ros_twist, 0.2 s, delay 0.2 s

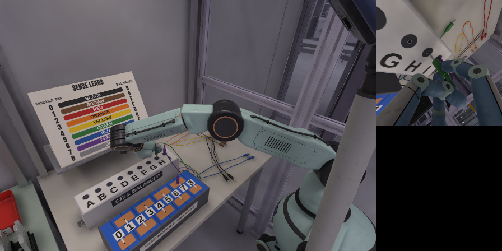R 557 281 146, 22 -65 -73, 29 -67 68, 21, tips 0 28 102, 11 6 144, -13 6 146. Base. Camera -48 664 742, 60 -59 -54, -68 -73 3

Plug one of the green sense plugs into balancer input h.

twist: {linear: {x: -0.005, y: -0.002, z: -0.023}, angular: {x: 0.00, y: 0.00, z: 0.00}}
gripper: {position: 0.005}
thumb: {thumb_x: 0.000, thumb_y: 0.000, thumb_z: 0.000}
index: {index_x: 0.000, index_y: 0.000, index_z: 0.000}
middle: {middle_x: 0.000, middle_y: 0.000, middle_z: 0.000}
cmd_vel: {linear: {x: 0.000, y: 0.000}, angular: {z: 0.00}}
